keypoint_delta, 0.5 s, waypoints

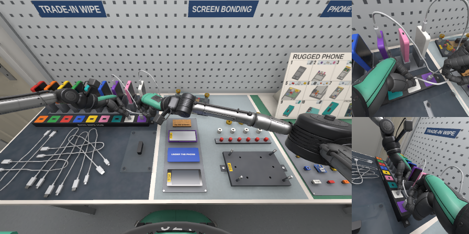R -145 397 380, -51 85 13, -66 -49 57, 0, tips 18 39 107, 19 51 108, 7 45 63, -10 43 56, -22 41 51. L -228 425 405, 58 81 -12, -2 -14 -99, 0, tips 16 -40 126, 18 -50 125, 7 -45 63, -10 -43 56, -22 -42 51. Base. Head 0 43. Camera 488, 0 74 67, 100 0 0

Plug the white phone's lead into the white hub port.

R500500502502503496496498501t499496499i499507499m500499504r500498504l501499503 L502500501497500497497500497t499501498i499496499m500502507r500501504l501502505 B500500500
